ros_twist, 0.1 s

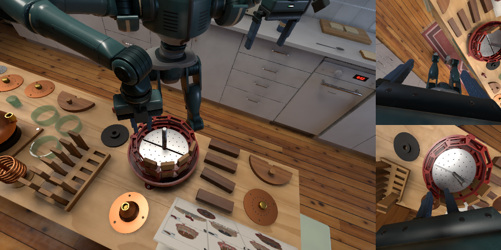R 471 -244 225, 0 -1 -100, 4 100 -1, 27. L 386 158 405, 0 0 -100, 0 -100 0, 110. Base. Camera 784 -262 653, -53 28 -80, 33 94 11

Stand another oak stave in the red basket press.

right_twist: {linear: {x: -0.093, y: -0.211, z: -0.043}, angular: {x: -0.07, y: 0.00, z: 0.80}}
right_gripper: {position: 0.027}
left_twist: {linear: {x: 0.000, y: 0.000, z: 0.000}, angular: {x: 0.00, y: 0.00, z: 0.00}}
left_gripper: {position: 0.110}
cmd_vel: {linear: {x: 0.000, y: 0.000}, angular: {z: 0.00}}
